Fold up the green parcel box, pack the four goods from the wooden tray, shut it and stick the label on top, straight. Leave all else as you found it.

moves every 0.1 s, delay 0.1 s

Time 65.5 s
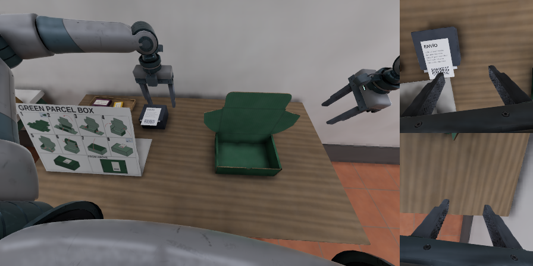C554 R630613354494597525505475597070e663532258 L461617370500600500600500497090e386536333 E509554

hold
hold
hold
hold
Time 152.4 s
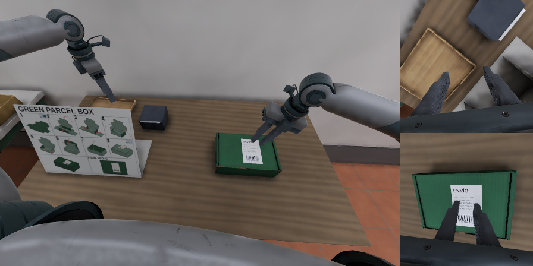C554 R560629332476597501594524477028e650571285 L402612380500600500567500426069e358541307 E509554

R494504513501487482500
R495503511501489484500
R496501508501492488500
R498500504
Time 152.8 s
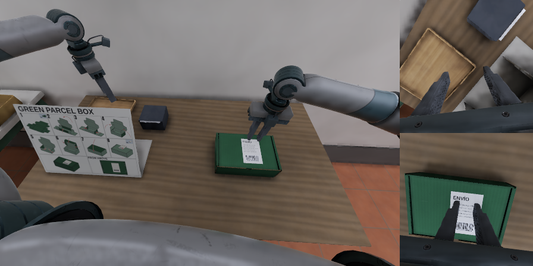C554 R558630336496600499600504492028e638568300 L402612379500600500567500426069e358541307 E509554

hold
hold
hold
hold
hold
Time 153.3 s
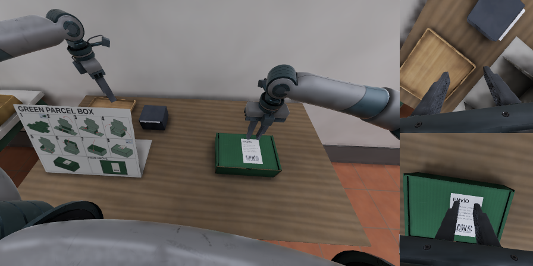C554 R557630337500600500600500494028e635567304 L402612379500600500567500426069e358541307 E509554

R499501499
hold
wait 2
R500506498
R501513497
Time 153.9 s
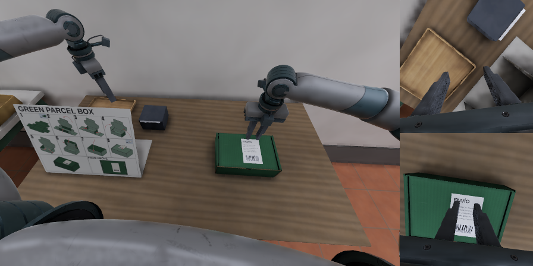C554 R557631337500600500600500494028e635568304 L402612379500600500567500426069e358541307 E509554

R501521495
R501524495
R501521496
R501515497
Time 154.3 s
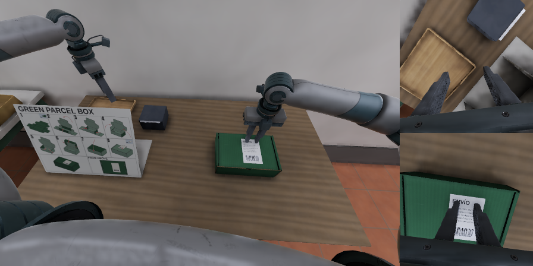C554 R557636336500600500600500494028e635571303 L402612379500600500567500426069e358541307 E509554

R501503498
R500495495
R499494481500500500503
R498496469
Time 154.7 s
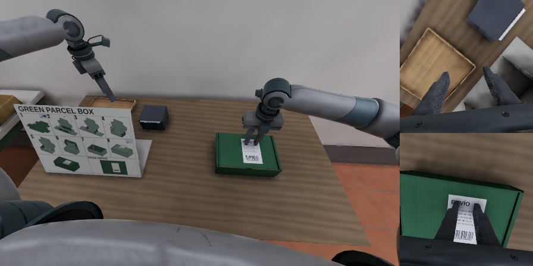C554 R557639335500600500600500494028e635572302 L402612379500600500567500426069e358541307 E509554

R498504470
R500509482
R500505492
R500496494
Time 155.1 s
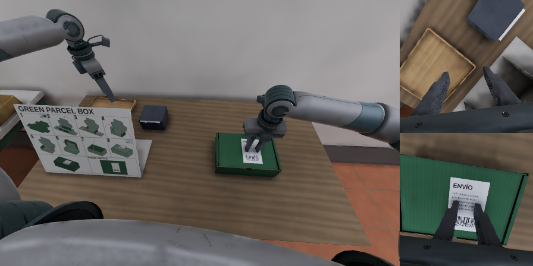C554 R557639327500600500600500494031e637574300 L402612380500600500567500426069e358541307 E509554

R499494481
R498496470e504498496
R498504471
R499509482
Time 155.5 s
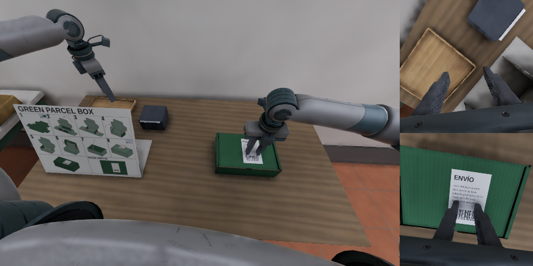C554 R556638320500600500600500494031e638574299 L402612379500600500567500426069e358541307 E509554

R500509492
R501504497
R501495498
R502485498499500500508
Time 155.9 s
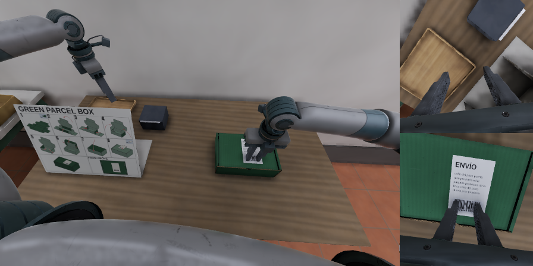C554 R556640318500600501600500494031e639575298 L402612380500600500567500426069e358541307 E509554

R507468501
R514455502500500500532
R528454505
R541460507500500500524
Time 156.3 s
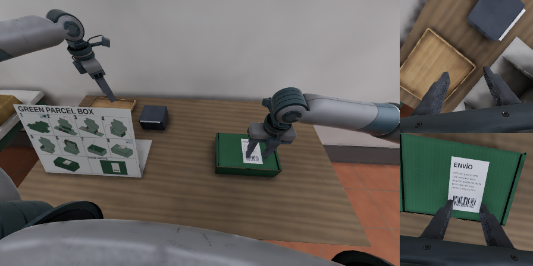C554 R559629318500600500600500494065e642566297 L402612379500600500567500426069e358541307 E509554

R550466509
R551469509500500500510
R542475507
R531482505
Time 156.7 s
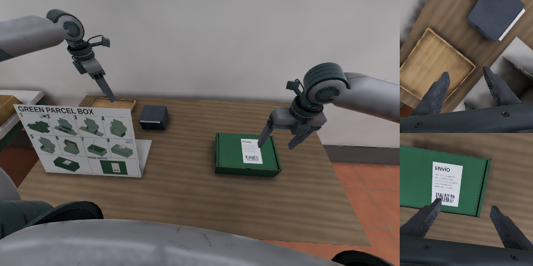C554 R575617322499600500600501494099e653558284 L402612380500600500567500426069e357541307 E509554

R517490503
hold
hold
hold
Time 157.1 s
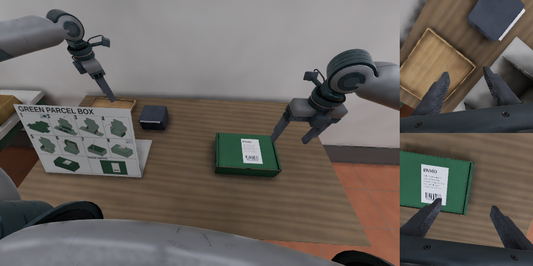C554 R581613323500600500600500494099e655557281 L402612380500600500567500426069e357541307 E509554

hold
hold
hold
hold
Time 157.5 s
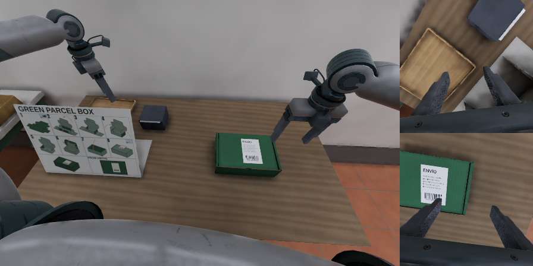C554 R581613323500600500600500494099e655557282 L402612380500600500567500426069e357541307 E509554

hold
hold
hold
hold
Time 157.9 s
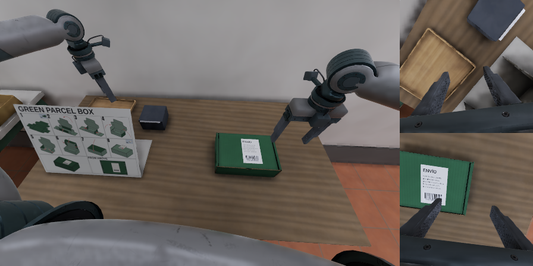C554 R581613323500600500600500494099e655557282 L402612380500600500567500426069e358541307 E509554

done
